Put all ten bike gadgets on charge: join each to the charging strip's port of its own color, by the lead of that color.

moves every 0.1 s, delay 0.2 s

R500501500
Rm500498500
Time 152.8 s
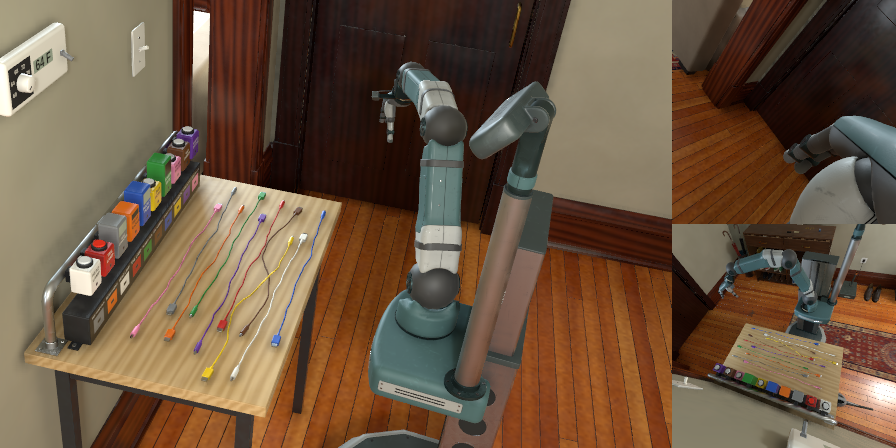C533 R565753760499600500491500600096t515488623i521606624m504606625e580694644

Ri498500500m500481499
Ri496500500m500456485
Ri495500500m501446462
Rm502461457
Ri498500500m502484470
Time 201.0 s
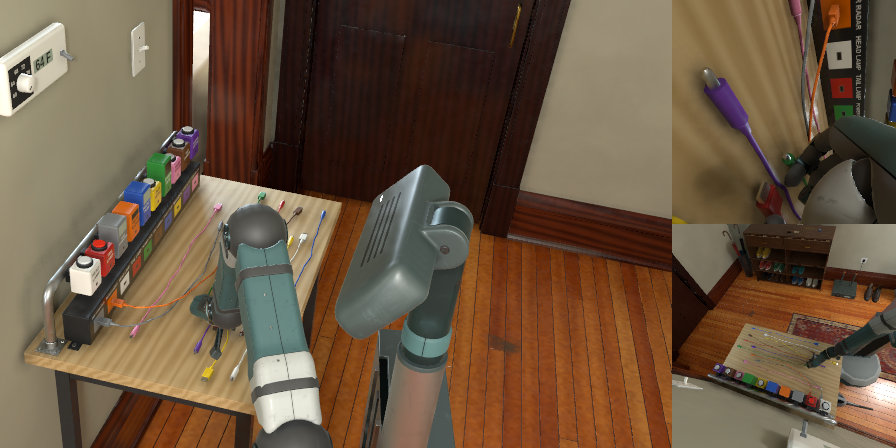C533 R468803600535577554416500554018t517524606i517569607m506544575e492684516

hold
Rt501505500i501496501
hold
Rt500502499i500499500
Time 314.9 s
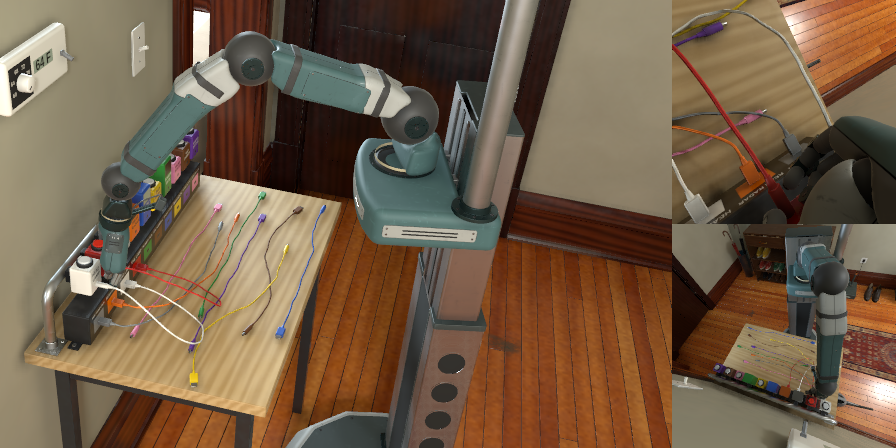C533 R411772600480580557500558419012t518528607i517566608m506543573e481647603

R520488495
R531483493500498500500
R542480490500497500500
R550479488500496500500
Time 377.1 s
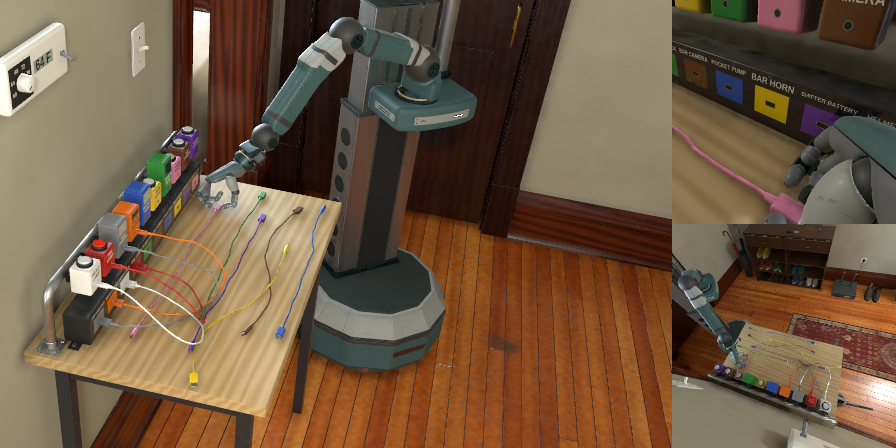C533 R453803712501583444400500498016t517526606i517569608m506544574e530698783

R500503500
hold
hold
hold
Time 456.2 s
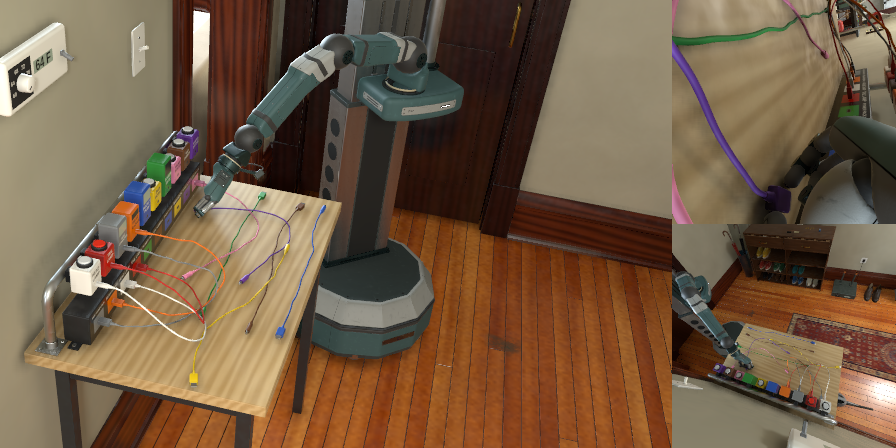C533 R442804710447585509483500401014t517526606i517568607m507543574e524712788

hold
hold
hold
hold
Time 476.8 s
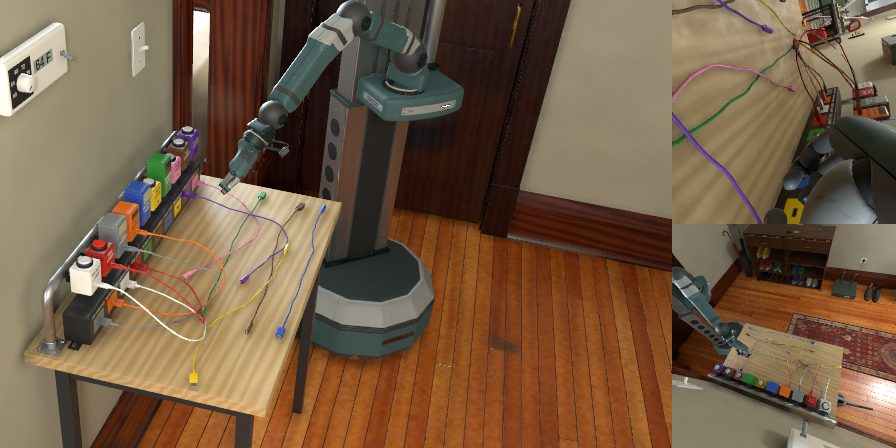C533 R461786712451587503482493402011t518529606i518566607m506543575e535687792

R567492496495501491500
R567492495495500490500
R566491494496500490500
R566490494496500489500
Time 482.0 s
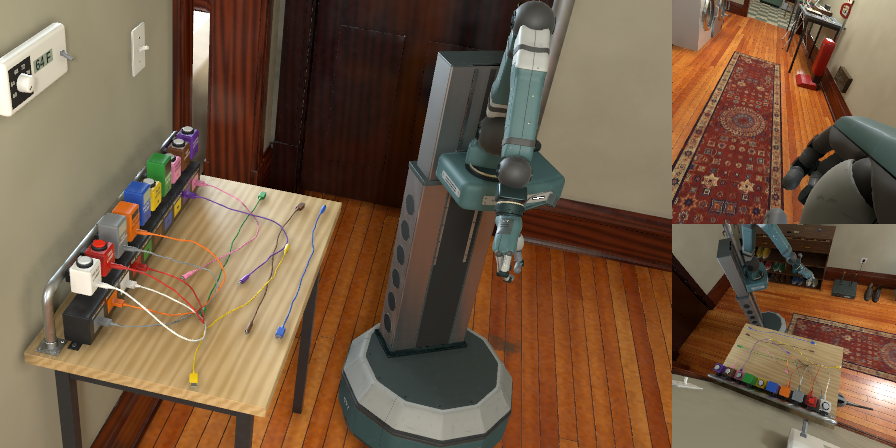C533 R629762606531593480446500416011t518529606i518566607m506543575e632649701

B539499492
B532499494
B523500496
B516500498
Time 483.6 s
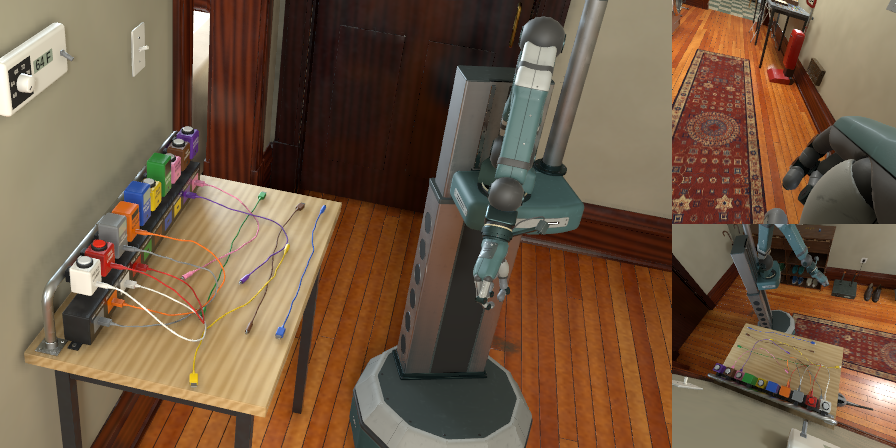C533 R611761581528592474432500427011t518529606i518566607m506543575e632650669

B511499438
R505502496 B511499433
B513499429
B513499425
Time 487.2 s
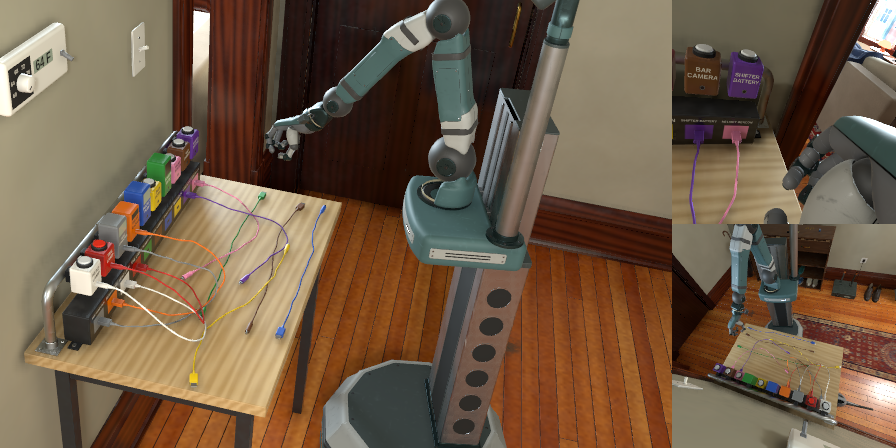C533 R489762719472592474434500575011t518529606i518566607m506543575e580648685

R491503476501499500500t500499500
R489506469501498499500
R487512456501494499500
R484516444501491500500
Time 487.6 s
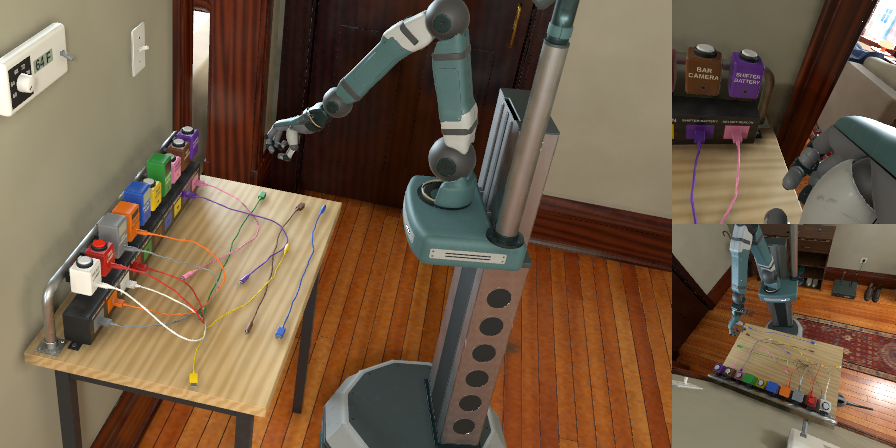C533 R489762718472592474433500575011t518528606i518566607m506543575e579648685

R483521432501488500500
R483524425501487499500
R485525420501486499500
R488525419501486500500
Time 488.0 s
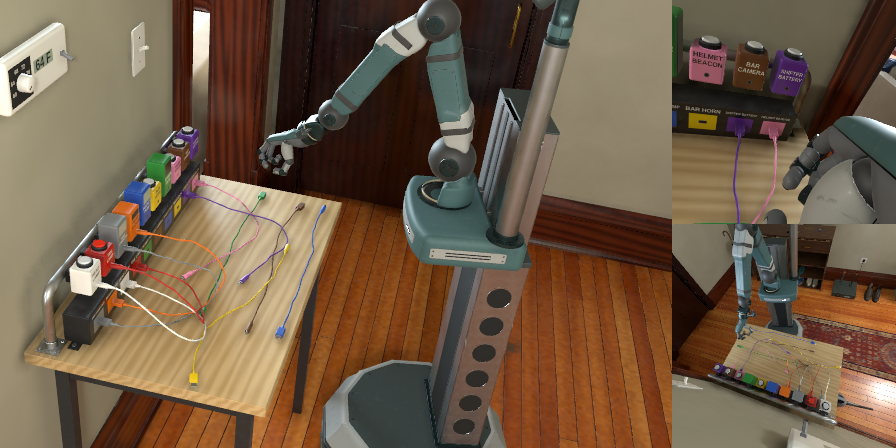C533 R486768705475592471425500566012t518528606i518566607m506543575e573650684

R491525418501486500500
R493525418501486500500
R496525418501486500500
R499524419501486500500
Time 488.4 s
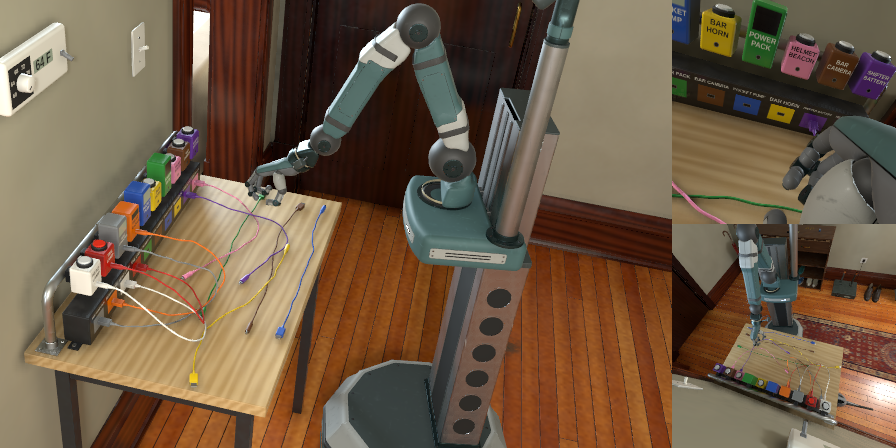C533 R484778681483593467412501548012t518528606i518566607m506543575e562654679

R501522424501487500500
R503519431501489500500
R504514444500493500500
R505509457500496500500
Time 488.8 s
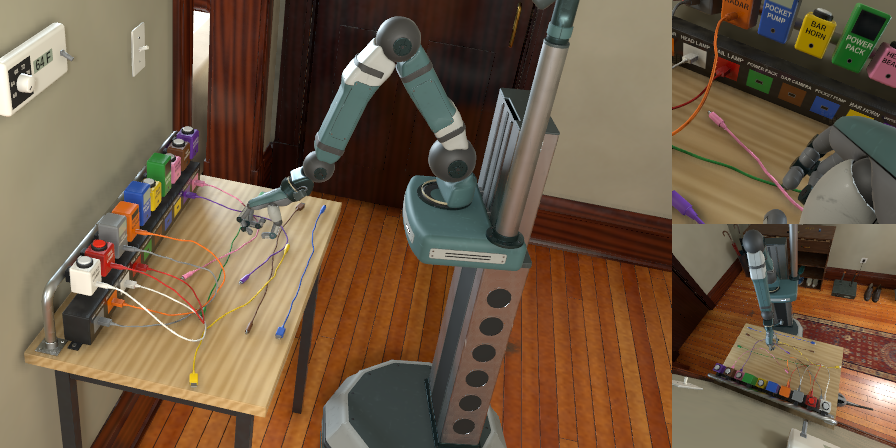C533 R483788658490593464404501529012t518528606i518566607m506543575e552660671

R504504469
R504502476501500501500
hold
hold
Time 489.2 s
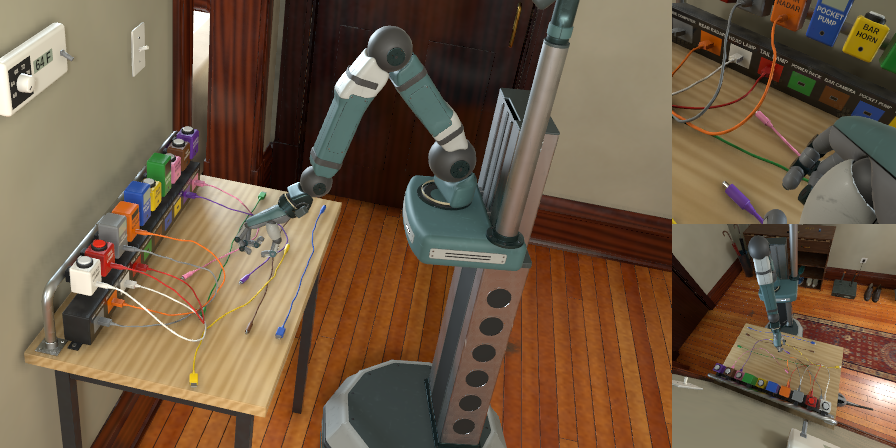C533 R484792647494593463402502521012t518528606i518566607m506543575e548663666

R501503478501500500500
R497507473501499500500
R493514467501498501500
R491519464501497501500
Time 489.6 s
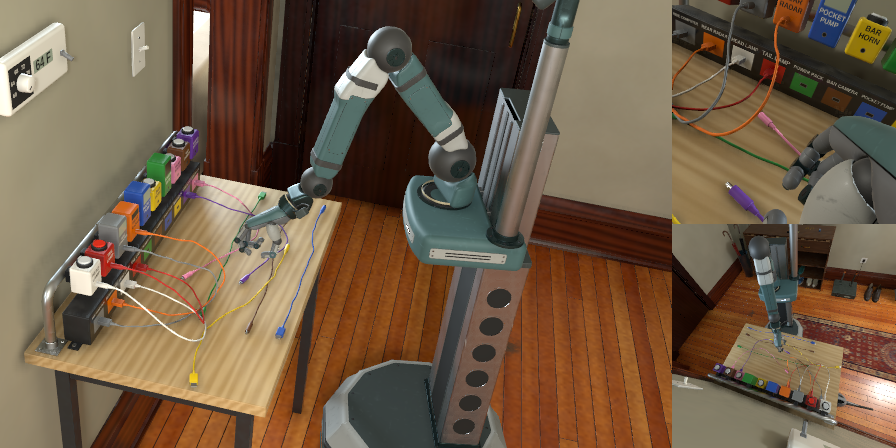C533 R484792646493593463402501520012t518528606i518566607m506543575e547663665

R494522468
R498522475
R502518480
R504513482
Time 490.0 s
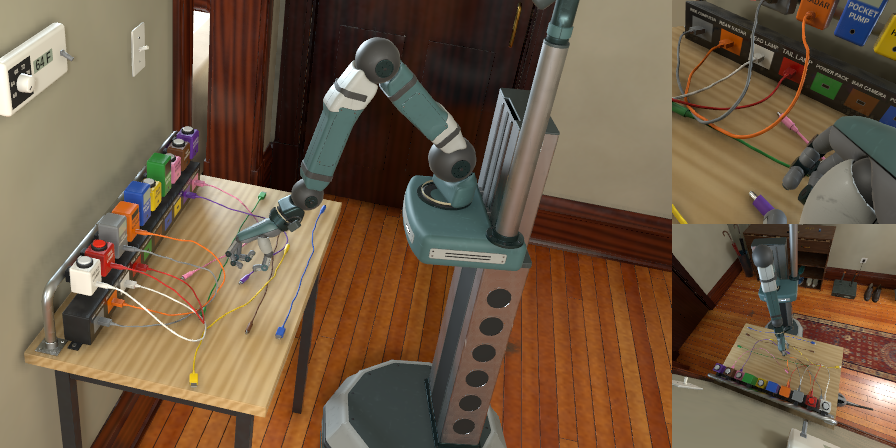C533 R479799639495593463401501516012t518528606i518566607m506543575e541669661

R504509483
R504507483
hold
R504502483
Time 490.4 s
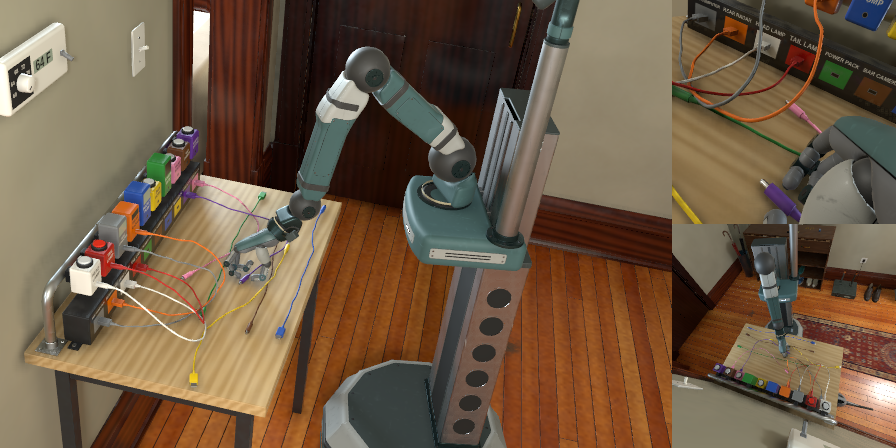C533 R479804639495593463401501516012t518528606i518566607m506543575e537674660

hold
hold
Rt500505500i500495500
hold
Ri501495500
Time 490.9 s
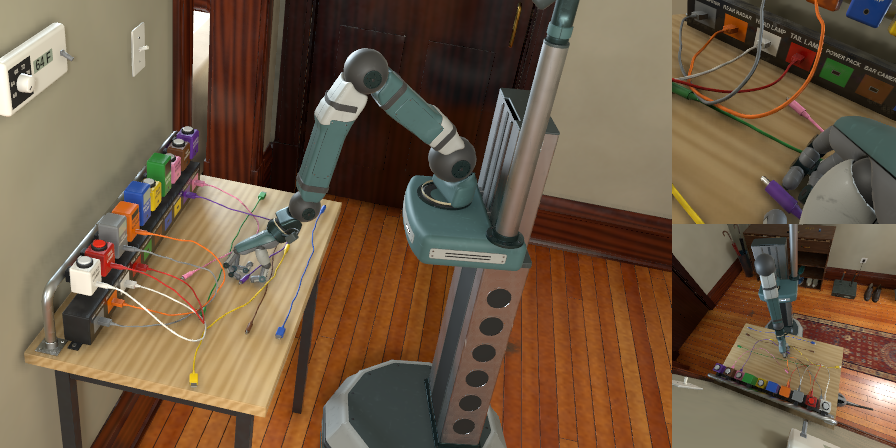C533 R479805639494593463401501516012t518528606i518566607m506543575e536675659

Rt500502500i501495500
Ri501495500
Rt500502500i500495500
Rt500499500i499500500
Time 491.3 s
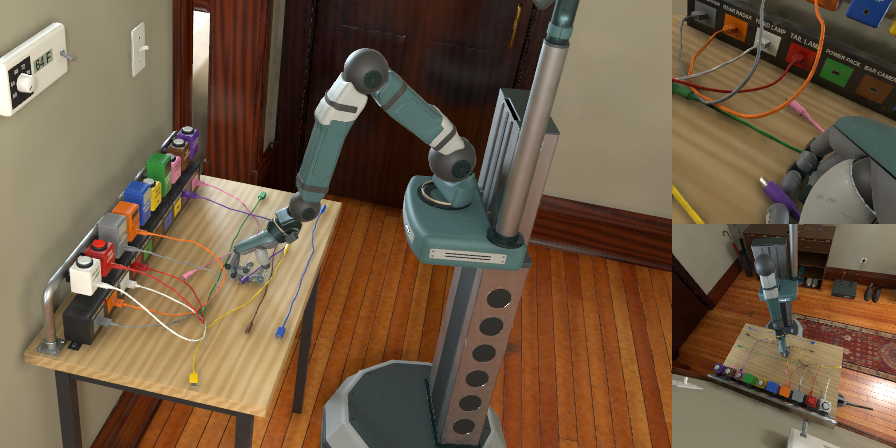C533 R479805639495593463401501516003t518533607i519559608m506543575e536675659

Rt500501499i500499499m500500499
Rt500503497i501497497m500500497
Rt500505497i501495497
Ri501496498m500500497
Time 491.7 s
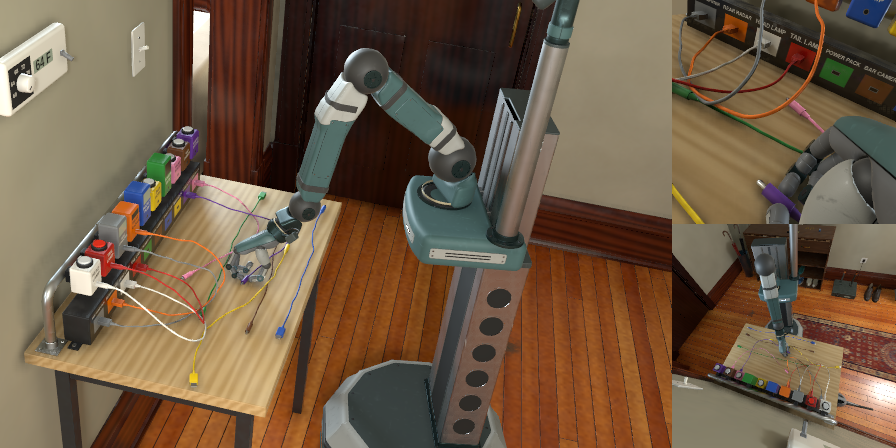C533 R479805639495593463401501516002t518533606i518557608m506544574e536674659

Rt501504499i501495499m500500497
Rm500500497
Rt501504499m500500497
Rt501505498i501494497m500500497
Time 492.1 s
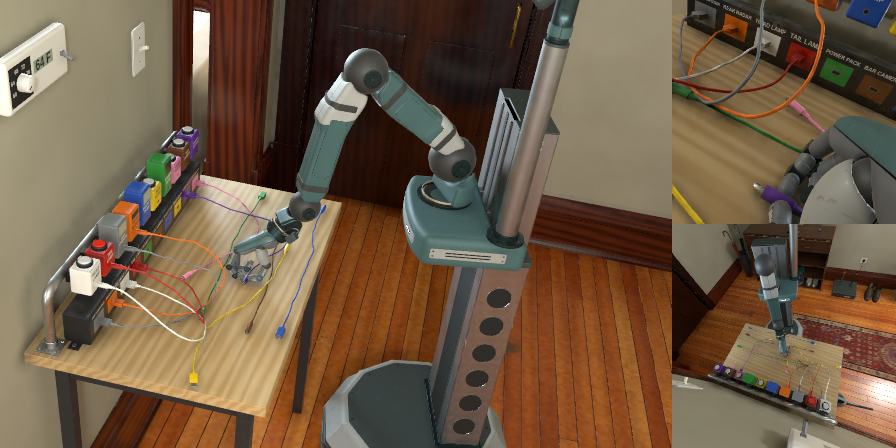C533 R479805639495593463401501516000t518535605i519556607m507544570e536675659

Rm500500497
hold
Rm500500497
hold
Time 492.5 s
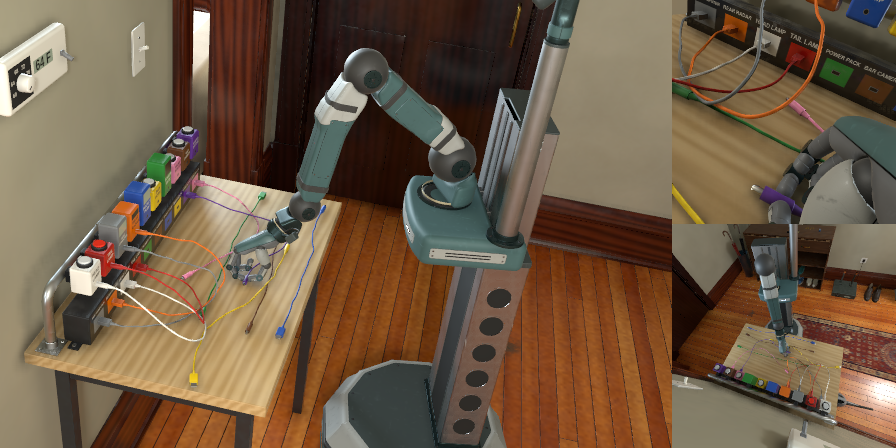C533 R479805639495593463401501516000t518535606i520555608m507544566e536675659

R504498484t501508497i501492496m500501498
R504491485t501510496i501490494
R506480491499505498500t501511496
R507469499497511495500t502511495i502489493
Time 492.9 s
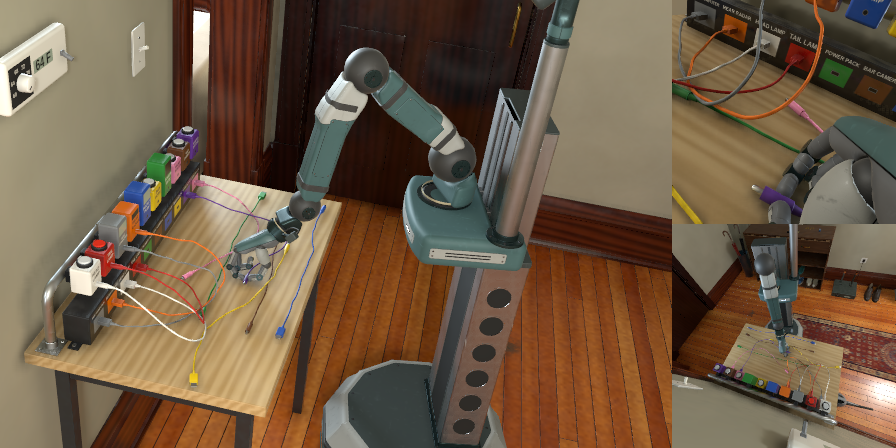C533 R479804639495593463401501516000t518535606i519555608m507544563e536674660

R509461507494516493500
R509458511494519493500
R508459514494520492500
R505461518494522492500
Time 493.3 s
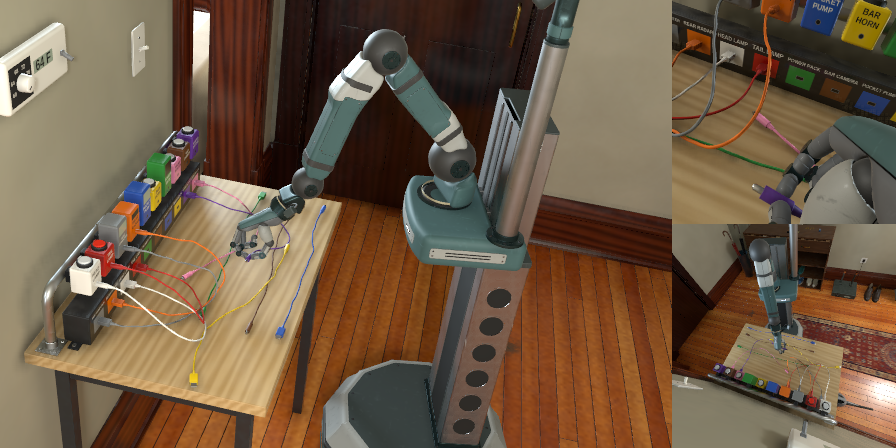C533 R480793645495591458404508528000t517535606i519555608m507545563e546665665

R503466523494523492500
R500472527494524493500
R498476530494525494500
R496479532495525494500
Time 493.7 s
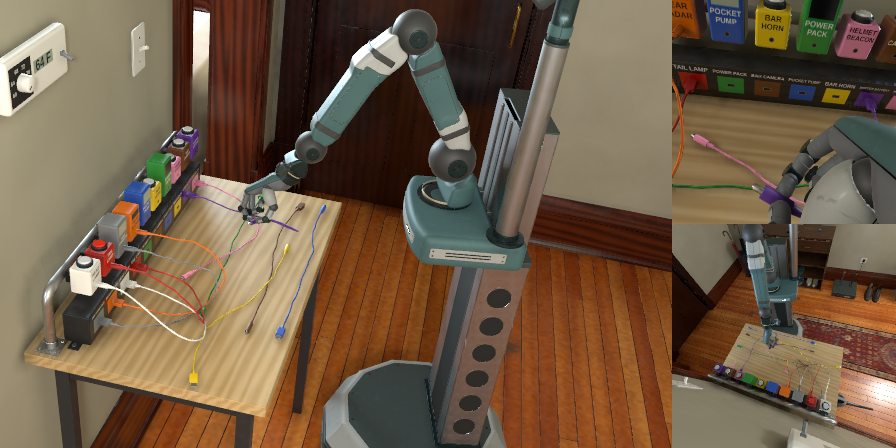C533 R481775661491586449420524555000t517535606i520555608m507545563e561654673

R495481533495525494500
R493482533495525494500
R490484534495525494500
R487488535495525495500
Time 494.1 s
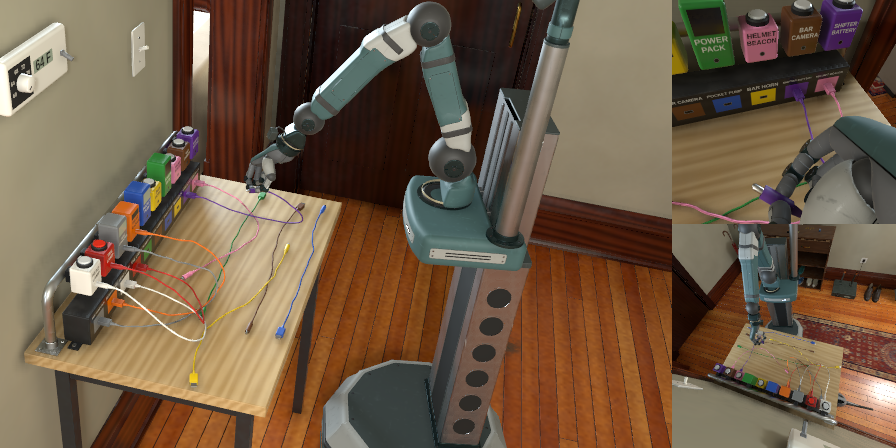C533 R479766681480581445446537575000t517535606i520555608m507545563e569651679

R482496535495525495500
R477503534495524495500
R472510532495522495500
R470514531496521495500
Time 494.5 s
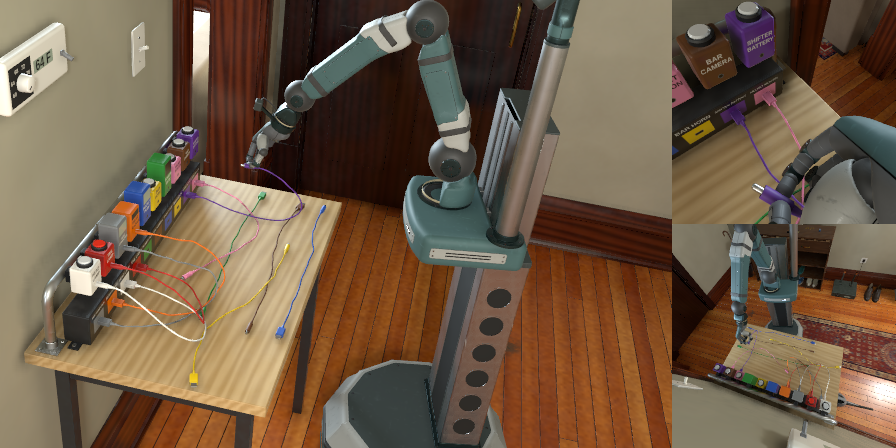C533 R473762701468578446476549584000t517535606i520555608m507545563e568652683

R469516529496519496500
R468517527497518496500
R468516522498515497500
R467514516499510498500
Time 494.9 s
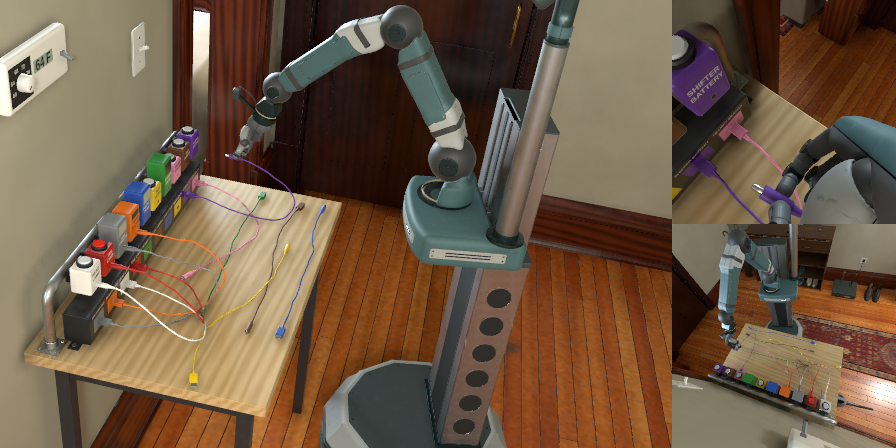C533 R461767718458575449503557582000t517535606i520555608m507545563e555658690

R470511507501506498500
R475508500
R483505495
hold
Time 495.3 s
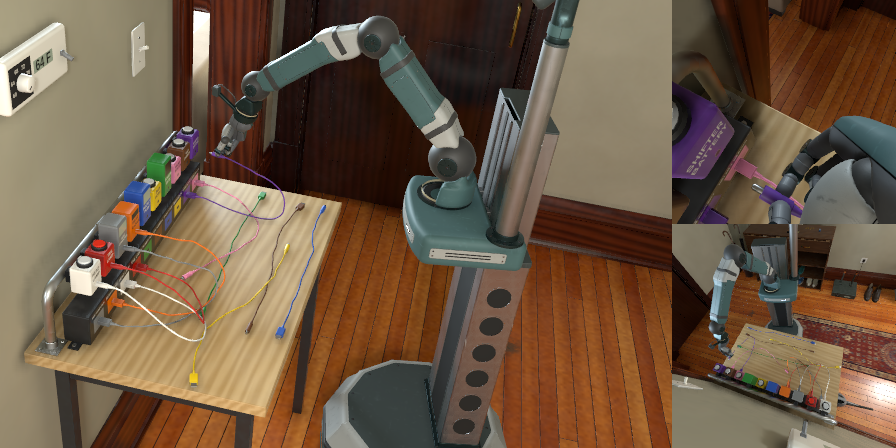C533 R449772727455574451514560578000t517535606i520555608m507545563e544668697

hold
hold
Rt503510495
R496501490
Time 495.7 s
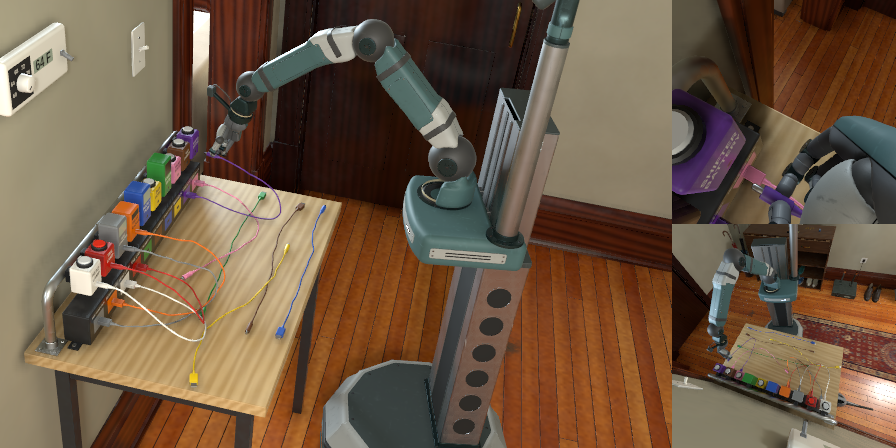C533 R447773728454574451514560578000t517535606i520555608m507545563e541670697

R493501491501501497500
R491501493500502494500
R490501494499502493500
R491501495500501493500
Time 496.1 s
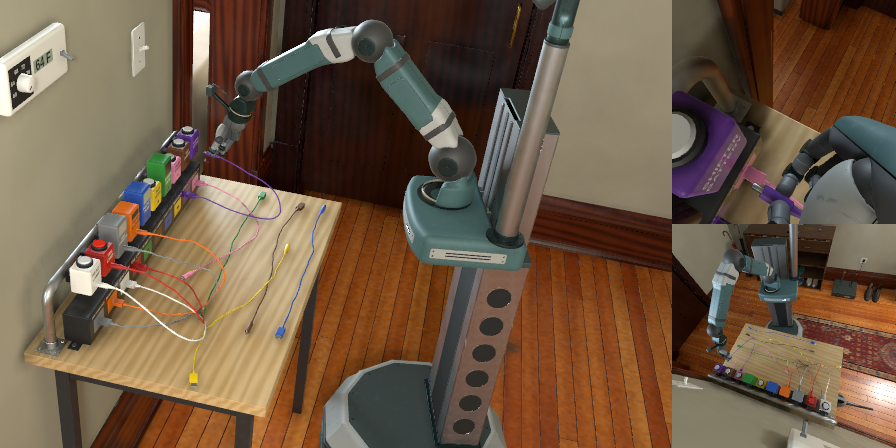C533 R446772728455575451516561578000t518535606i520555608m507545563e541671698

hold
R496500493502501498500
R498501492502501499500
R498501492
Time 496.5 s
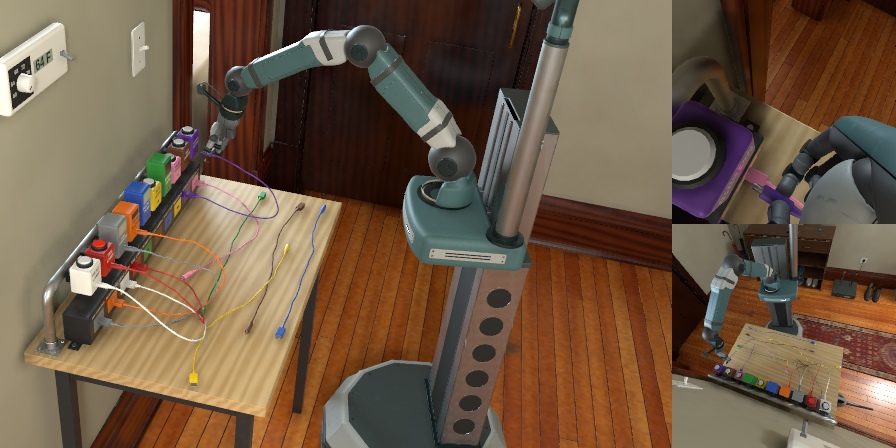C533 R444773729460576449520562576000t518535606i520555608m507545563e537675699

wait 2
R497501492
R497501490
R497502488
R497501488
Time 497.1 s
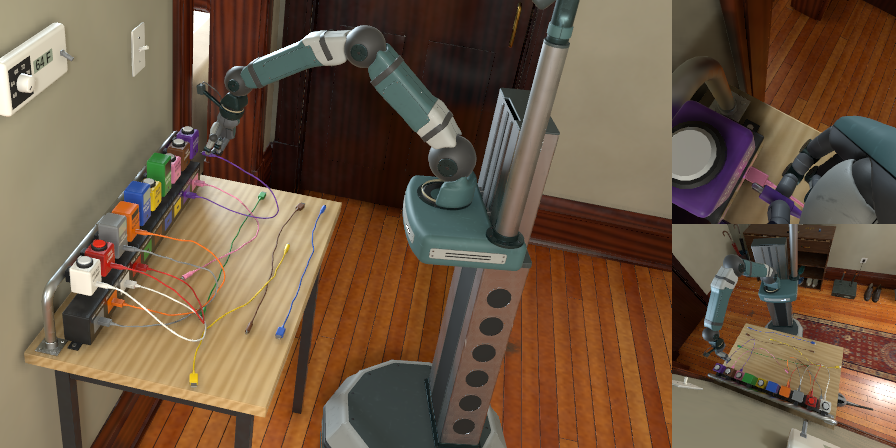C533 R444773728460576449521562576000t518535606i520555608m507545563e537675699

R497501489
R497501491
hold
hold
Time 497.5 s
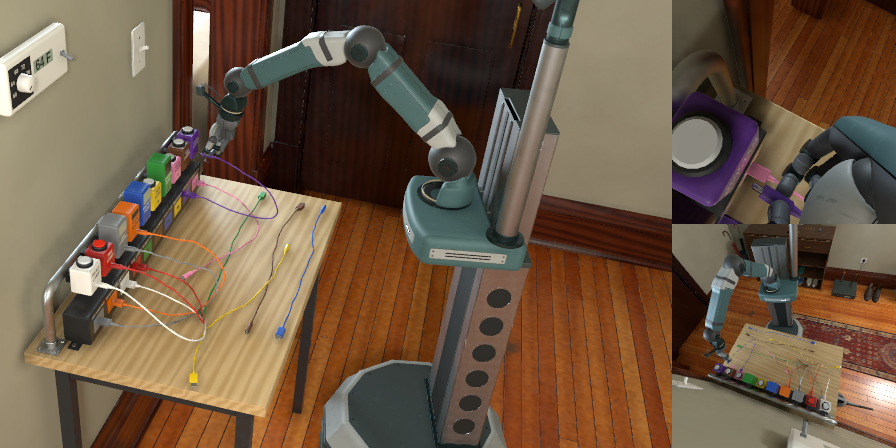C533 R444773727460576449521562576000t518535606i520555608m507545563e537675698

R499501497503499499500
R501501501503498499500
R501501500
hold
hold
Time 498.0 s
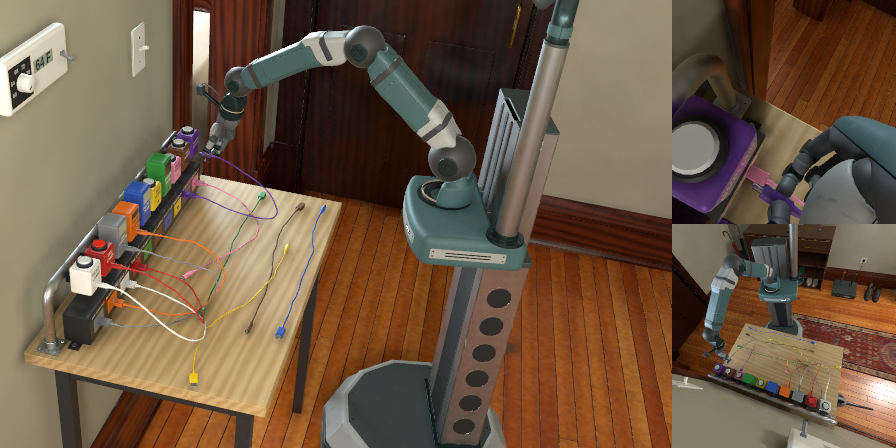C533 R444773729461576449519561577000t518535606i520555608m507545563e537675699

hold
hold
R494500494
R491500494
R490501494t503510496i501489492
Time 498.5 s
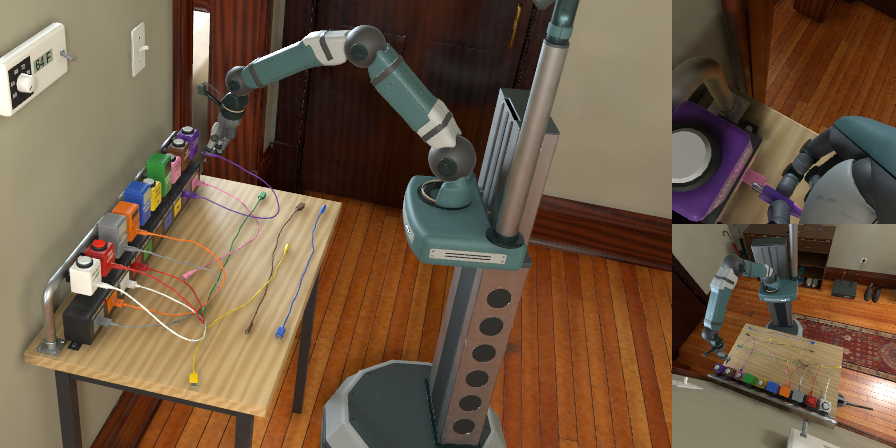C533 R445773729461577449519561577000t518535606i520555608m507545563e537675699

R490500494503501500500
R491500494
R493500494i500488491
R493499495
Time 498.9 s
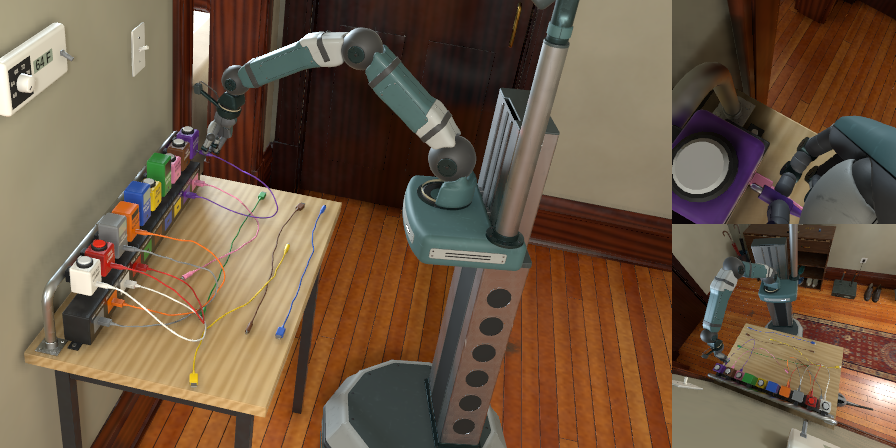C533 R442773730461576449519561577000t519535606i521555608m507545563e535677700

R493498495
Rt504511495i502489492
hold
hold
